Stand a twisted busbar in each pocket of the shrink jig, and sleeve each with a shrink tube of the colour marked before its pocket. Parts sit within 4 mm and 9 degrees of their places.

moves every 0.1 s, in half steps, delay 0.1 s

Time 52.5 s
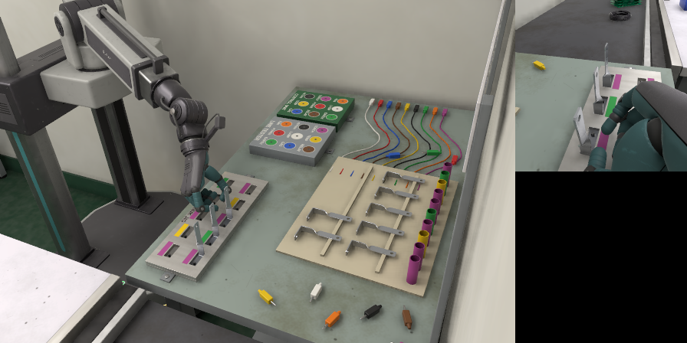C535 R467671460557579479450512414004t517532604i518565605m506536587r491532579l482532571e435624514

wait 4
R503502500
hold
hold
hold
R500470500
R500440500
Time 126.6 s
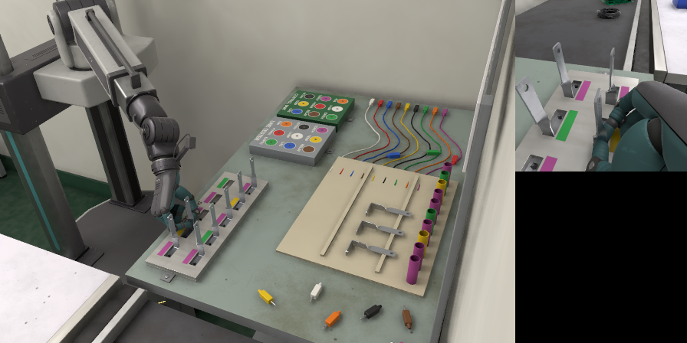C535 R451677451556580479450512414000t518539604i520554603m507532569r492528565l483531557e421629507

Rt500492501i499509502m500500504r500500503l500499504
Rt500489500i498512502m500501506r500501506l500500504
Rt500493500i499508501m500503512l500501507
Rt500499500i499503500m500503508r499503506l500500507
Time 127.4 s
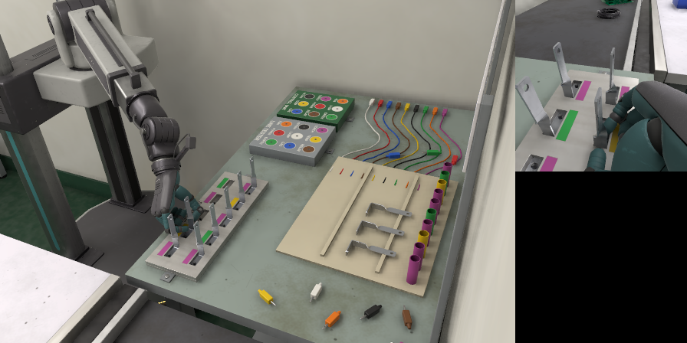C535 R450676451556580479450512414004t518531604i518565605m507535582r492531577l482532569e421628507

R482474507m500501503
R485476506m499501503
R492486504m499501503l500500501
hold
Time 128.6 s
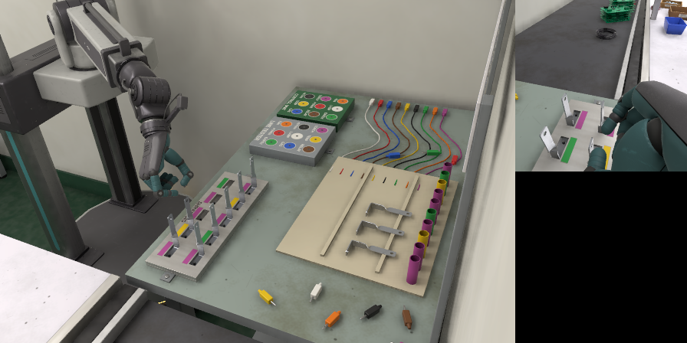C535 R451653454550585481452509413004t517531604i518565605m506536586r491531578l482532570e424607510

R561492522506484532500
R566498523507486533500
R566500523507486533500
R564498525506484532500
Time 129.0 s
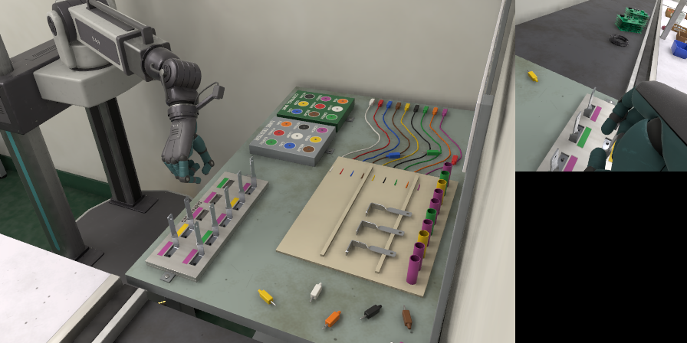C535 R465651461527596490462501408004t517531604i518565605m506536586r491531578l482532570e442603511

R564498525506484532500
R564498525507484533500
R566498523507486533500
R563500523506486532500
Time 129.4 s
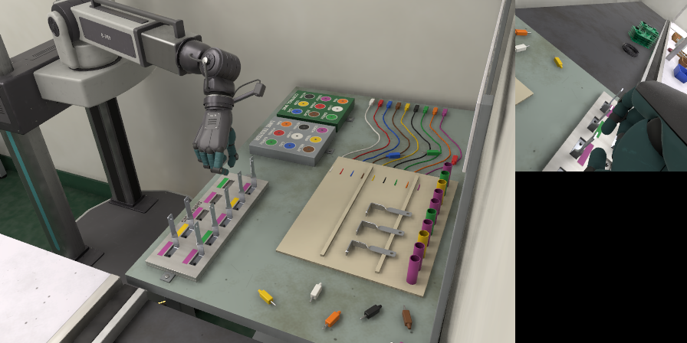C535 R476651466506600496472498404004t517531604i518565605m506536586r491531578l482532570e461601512

R563500523504484534500
R564500525506484535500
R566500526507486533500
R564502525506486532500
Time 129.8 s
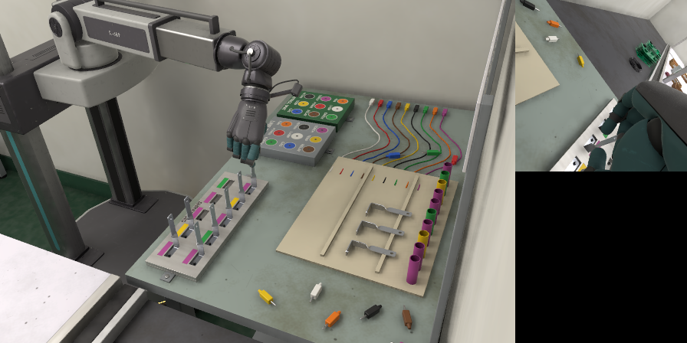C535 R489651471480598499484496401004t517531604i518565605m506536586r491531578l482532570e482601514

R563502526506484532500
R562500525506484532500
R558500522507486531500
R551502519506490525500
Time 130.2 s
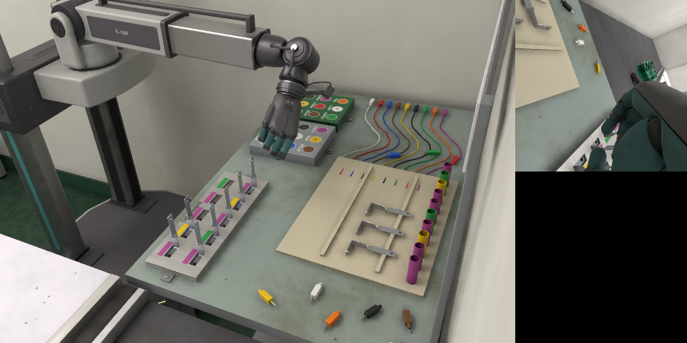C535 R502650477457590499497497400004t517531604i518565605m506536586r491531578l482532570e502604518

R539502515504492521500
R525500510502494514500
R515500507501496508500
hold
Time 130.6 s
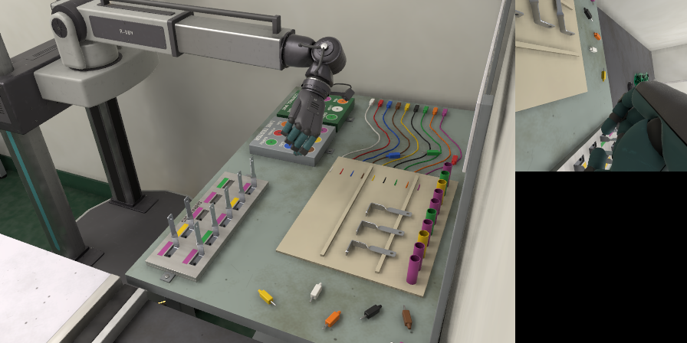C535 R509650481444583498503499400004t517531604i518565605m506536586r491531578l482532570e511605520

hold
R500500497
hold
hold
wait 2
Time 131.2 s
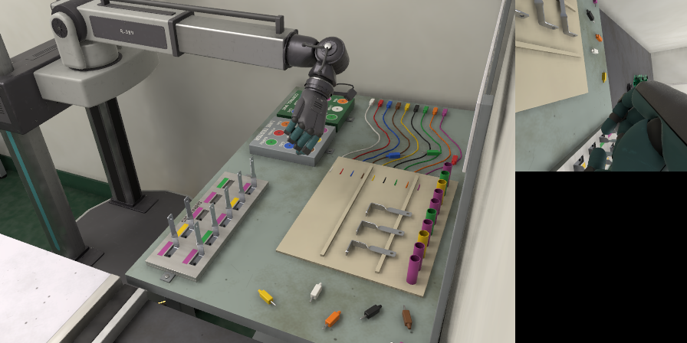C535 R509650481444583498503499400004t517531604i518565605m506536586r491531578l482532570e511606520

R498500499
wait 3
B503500500
B513500500
B527500500
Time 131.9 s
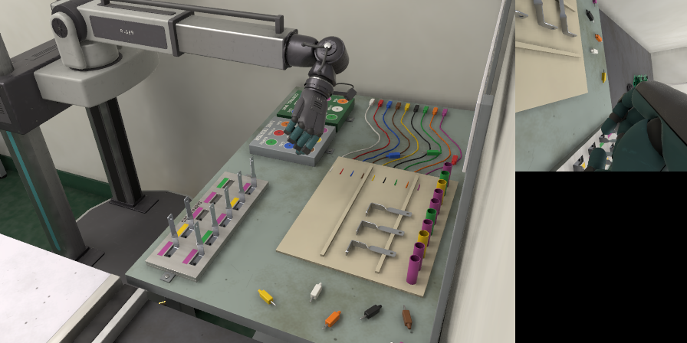C535 R511650480444583498503499400004t517531604i518565605m506536586r491531578l482532570e513606519

B539500500
B548500500
B553500500
B554500500
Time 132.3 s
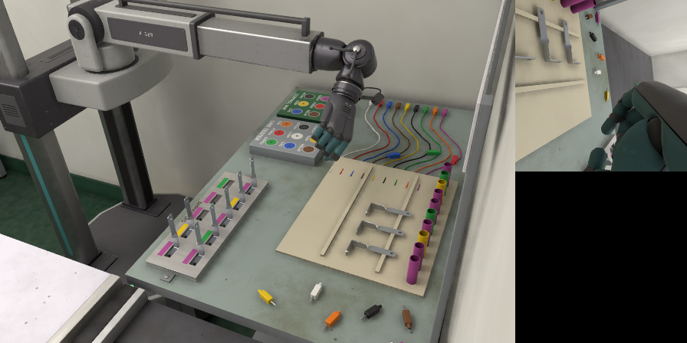C535 R529651471444583498503499400004t517531604i518565605m506536586r491531578l482532570e531606510

B551500499
B545500499
B535500500
B522500500
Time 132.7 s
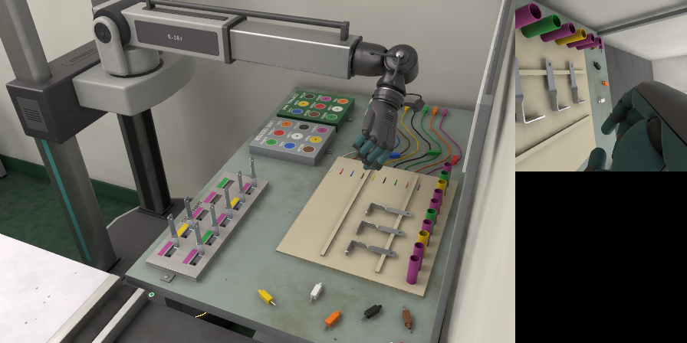C535 R547651462444583498503500400004t517531604i518565605m506536586r491531578l482532570e548605501

hold
hold
hold
hold
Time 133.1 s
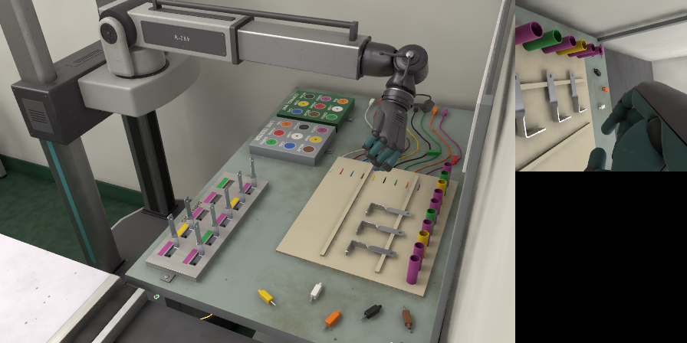C535 R548650461444583498503499400004t517531604i518565605m506536586r491531578l482532570e550605500

hold
hold
hold
R504526498499500504500
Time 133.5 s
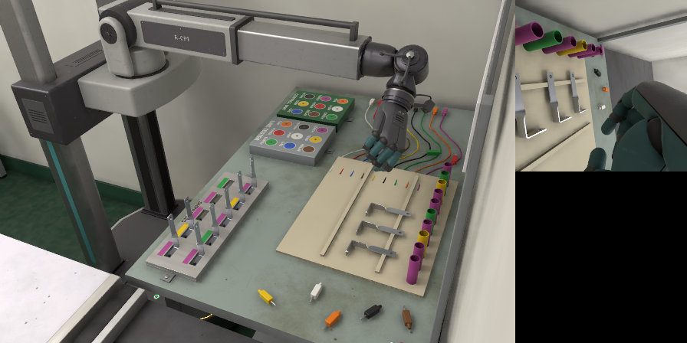C535 R548650461444583498503499400004t517531604i518565605m506536586r491531578l482532570e550606500

R508554496500498510500
R512574494500498513500
R515586494499498514500
R515586494500498513500
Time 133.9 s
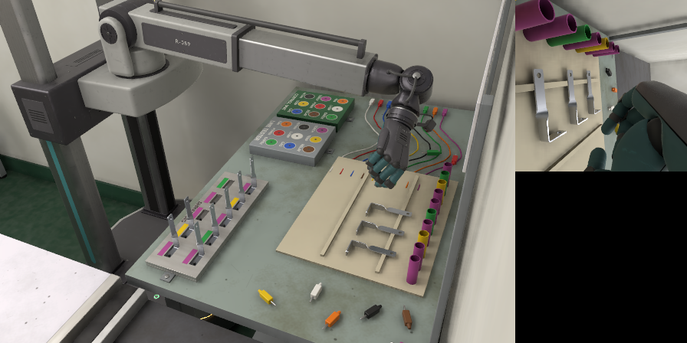C535 R550665460436577497504499400004t517531604i518565605m506536586r491531578l482532570e556621500

R512578494501498511500
R507556498500498507500
R503534500500498503500
R501514498
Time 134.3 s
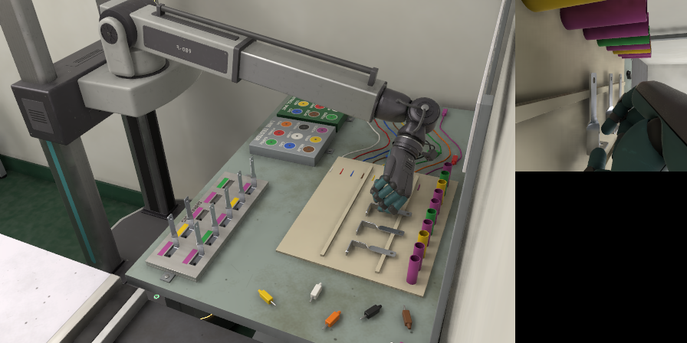C535 R552678459432573496505500400004t517531604i518565605m506536586r491531578l482532570e560633499

R501506498500500500500
hold
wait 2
Rt500503500i500497499
Rt500505500i501495499
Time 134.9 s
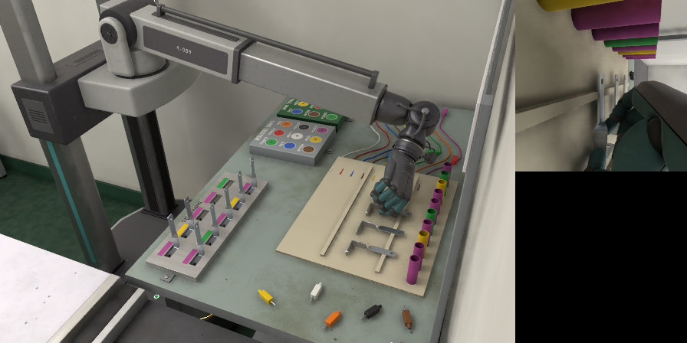C535 R552679459432573496505500400004t517531604i518564605m506536586r491531578l482532570e560634499

hold
Ri501496499
R498500499t500502500i500496499
Rt500502500i500496499
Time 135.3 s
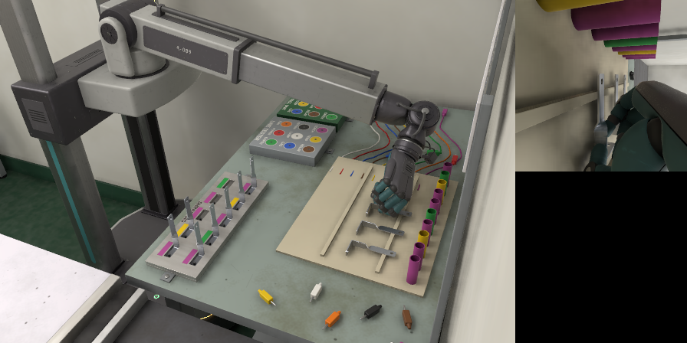C535 R552679459432573496505500400000t517536604i519558603m506536587r491531578l482532570e560634499

Rt500503500i500496499
Rt500503500i501496499
Rt500503500
Rt500503500i500497500
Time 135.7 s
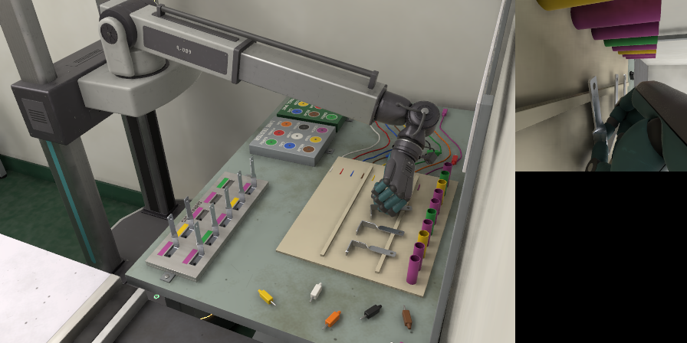C535 R552679459432573496505500400000t517539604i520554603m506536587r491531578l482532570e560634499

Rt500501498i500498499r500500499
Rt501505495i501495496m501499496r500499496l501500497
Rt502509493i502491493m501498496l502499496
Rm500498496r500499496
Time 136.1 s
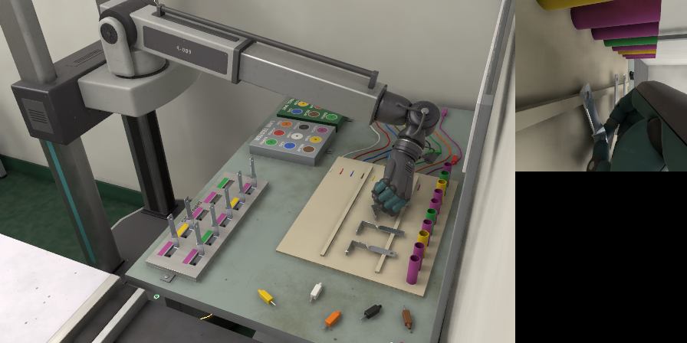C535 R552679459432573496505500400000t518540602i520552601m507535584r492530576l482532568e560634499

Rt502510495i502492495m500498496r500499496l502499496
Rt501510495m500498496r500499496l501499496
Rm500499496r500499496l501499496
Ri502492495m500499496r500499496l501499496
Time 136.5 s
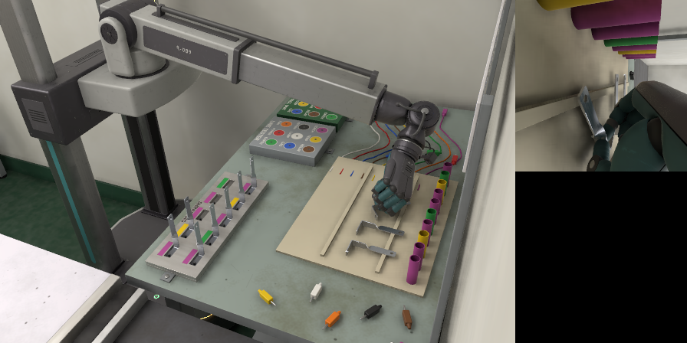C535 R552679459432573496505500400000t517541603i520552602m507533578r492529571l484530561e560634499

Rm500499496r500499496
R500494500m500499496r500499496l500500498
R500486500m500499496r500499496
R494472501499502494500
R488452503497504485500t502510494m500500497r500500497l500501499
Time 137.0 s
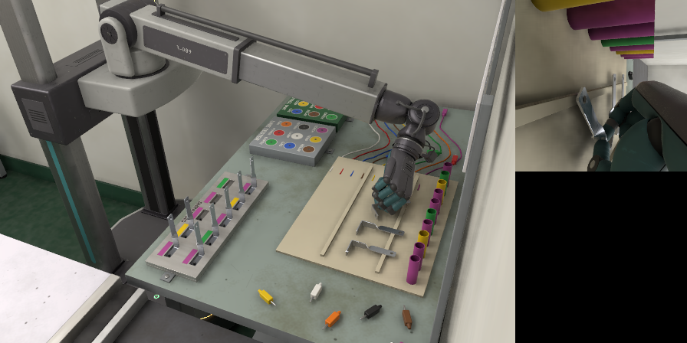C535 R552676460433574496505499400000t517541603i520552602m507532573r492528567l483530559e559631499

R478436506494508478500
R470430507494510472500
R463436499493510467500m500501498r500501498l501501499
R456452491491512465500
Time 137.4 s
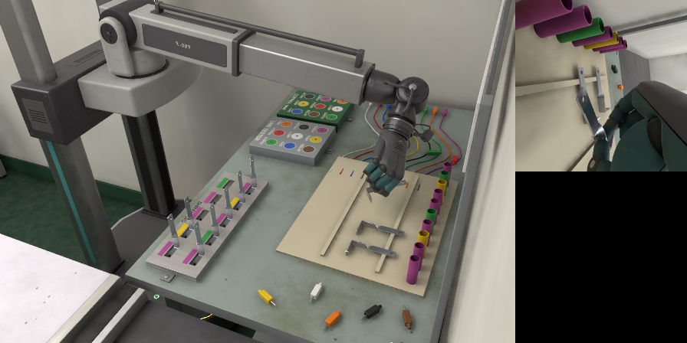C535 R547664461447585496499495400000t517541603i520552602m507532571r492528566l483531557e547615501

R453464486491512465500
R452470481493512467500r500500498
R449474478493512467500
R449474478491512465500
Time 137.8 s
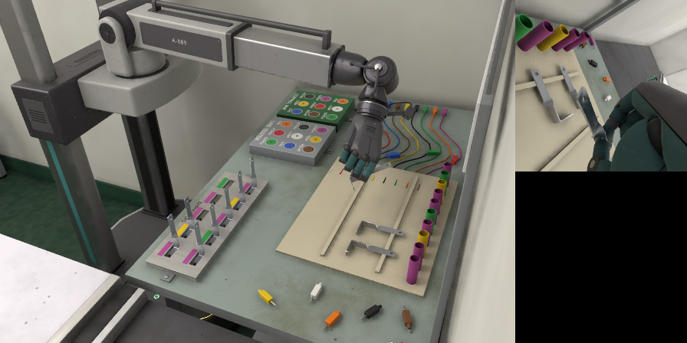C535 R536655457473596495486491401000t517541603i520552602m507533570r492529564l483531556e528607500

R449474481491512465500
R447478480490510467500
R449482481490510467500
R450486479493512467500
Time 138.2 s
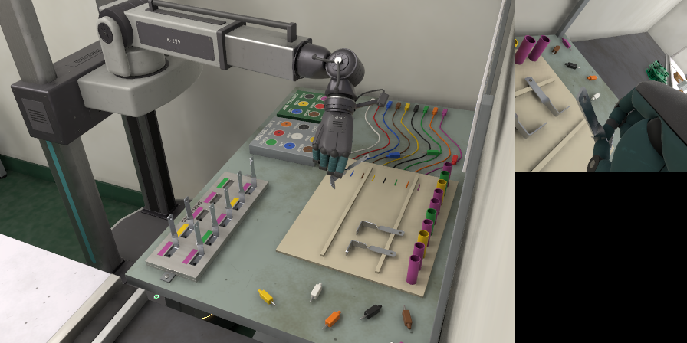C535 R527651453495599490477489403000t517541603i520552602m507533570r492528564l483531556e510603500

R450492479493512467500
R450498479491512465500
R451502482491512465500
R451502482490512467500
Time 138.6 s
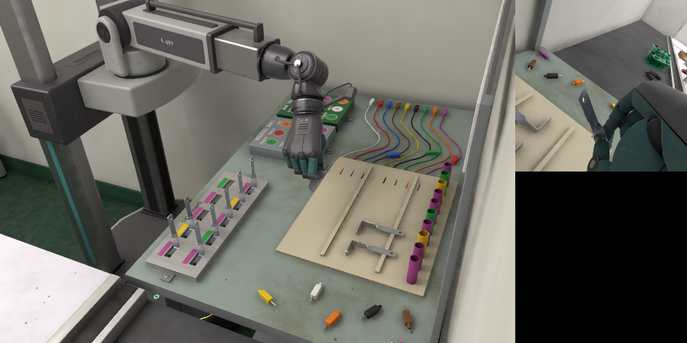C535 R516649448523596483464492407000t517541603i520552602m507533570r492528564l483531556e492604500

R452502481490510467500
R453504482492510468500
R459502484493510470500
R465502486494508475500
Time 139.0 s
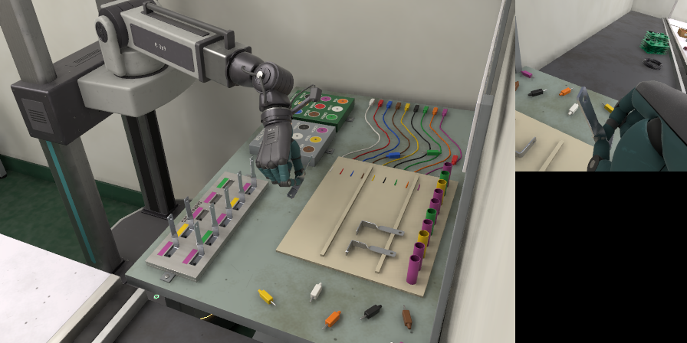C535 R507649444542587475456496410000t517541603i520552602m507533570r492528564l483531556e477607501

R475502490495506484500
R485502493497504490500
R494502495499504494500
hold
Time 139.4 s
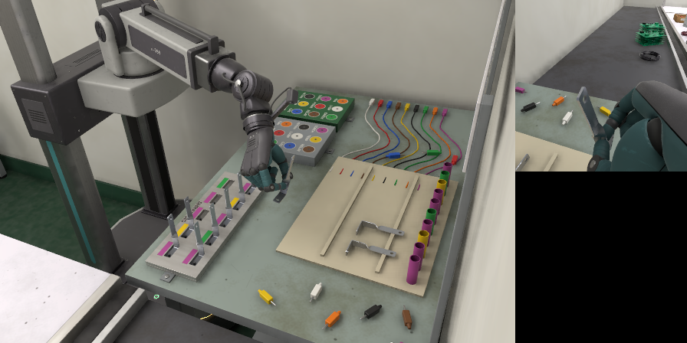C535 R503649442551581471452499412000t517541603i520552602m507533570r492528564l483531556e471609501

R500500500500500500500
hold
hold
B497500500
